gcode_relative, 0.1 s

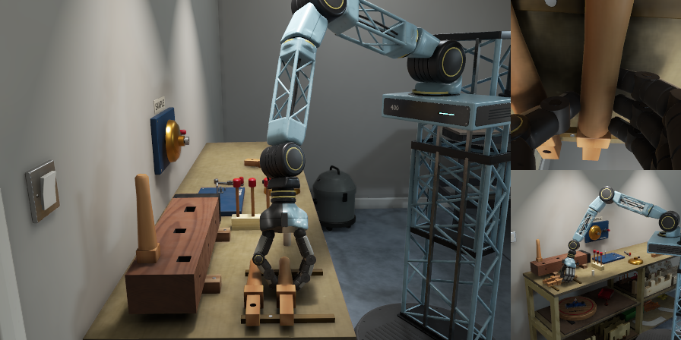R 808 236 896, 19 32 -93, -86 52 0, 30, tips 0 -27 176, 30 23 177, 0 27 178, -30 26 178. Camera 1332 1042 1411, -47 -84 -25, -87 50 -2

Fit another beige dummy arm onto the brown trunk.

G91 G1 X-0.5 Y-0.2 Z8.6 A0.3 B0.6 C-0.7 S15.1
M100 (thumb) 0.0 -0.8 1.2
